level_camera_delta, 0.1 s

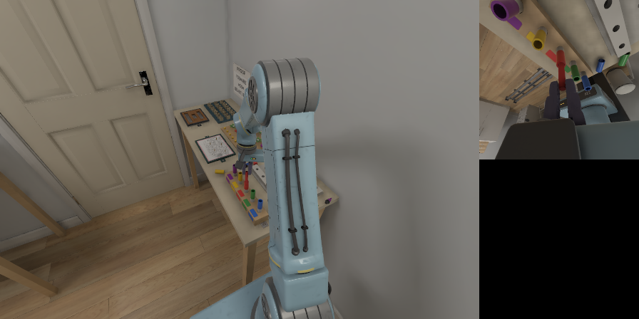R 22 534 537, -2 99 -16, 100 1 -5, 10. Camera 664, 0 66 75, 100 0 0

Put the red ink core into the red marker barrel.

R500524500500500500497
